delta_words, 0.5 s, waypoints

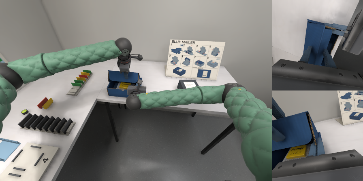R 18 487 593, 13 20 97, 99 0 -14, 2. L -57 421 606, 3 96 27, -13 27 -95, 41. Base. Head -7 42. Camera 1384, 0 68 73, 100 0 0

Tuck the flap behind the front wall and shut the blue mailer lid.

R up 2 tipaway 0 close 2 L down 5 away 4 tipaway 0 close 2 B500500500 E500500
